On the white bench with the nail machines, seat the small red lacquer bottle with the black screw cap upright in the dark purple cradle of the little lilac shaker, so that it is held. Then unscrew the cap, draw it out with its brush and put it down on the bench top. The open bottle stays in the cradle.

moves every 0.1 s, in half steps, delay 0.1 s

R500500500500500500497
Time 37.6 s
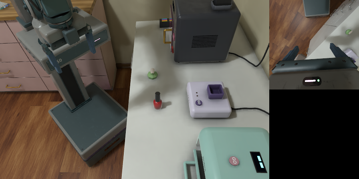C549 R446598367500600501574500567110e409492432

R509502501500504500500
R524508501500510500491
R553518503500522500500
R585528503500536500492
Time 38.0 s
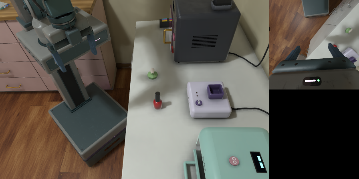C549 R451600367500600501579500561098e411493430

R605538506500546500500
R612542506499550498491
R609546505499550498500
R607548506499550498491
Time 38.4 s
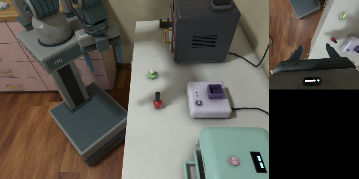C549 R473608369500600500595500532081e424498422

R605554504500550500500
R603558505499550498492
R598564505499550498500
R594570504499550498493
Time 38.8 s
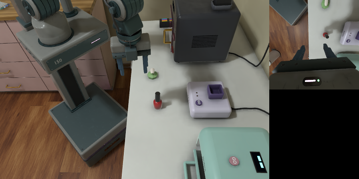C549 R495621370499600500600501493057e441507416

R579576504499548498500
R562576504499542498500
R537564503499532498500
R519546499499522498500
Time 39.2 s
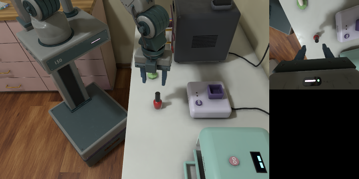C549 R506634371500600500595500469057e456517414

R506524498500512500500
R499508498500504500497
R498502501500500500497
hold
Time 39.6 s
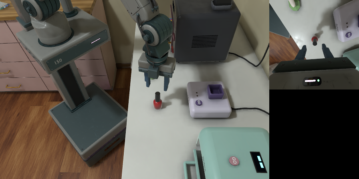C549 R507638370500600500593500464054e458519414

hold
hold
hold
R501510497500500500496
R502522495500500500487
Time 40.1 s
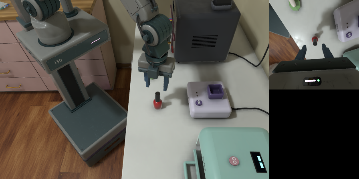C549 R507638370500600500593500464050e458520413

R503538492
R502546493500500500493
R500548496
R500542500
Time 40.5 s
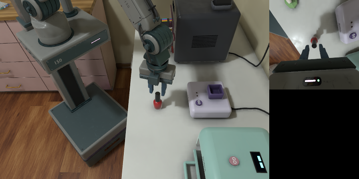C549 R507647369499600500593501464034e461525410

R500530500
R500520500
hold
R500502500499500498497
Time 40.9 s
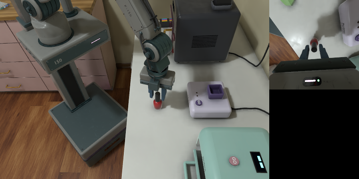C549 R507652369499600500593501464034e463527409

hold
hold
R500500500500500500469
hold
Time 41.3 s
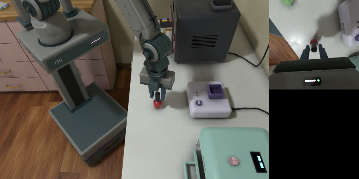C549 R507651369500600500593500464019e463527409

hold
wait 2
R503484501500502500500
R507464502500508500500
R524430501502530499500
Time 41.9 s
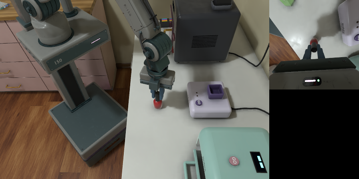C549 R508648369500600499593500462018e462525410

R544406502502554499500
R571400500500568500500
R587414503500570500500
R602432503500570500500
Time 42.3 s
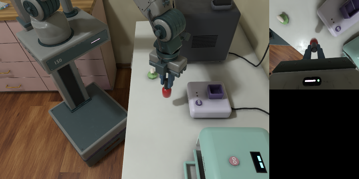C549 R520630370500600500569500428018e464523418

R610446502500570500500
R619462503500570500500
R621478502502570499500
R612492502501564497500
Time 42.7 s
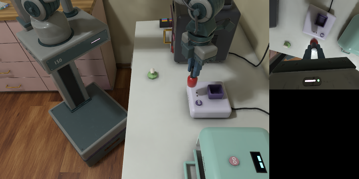C549 R544622370499600500528501404018e476537420

R597500501499556498500
R571504500499540498500
R545504500499526498500
R521500498
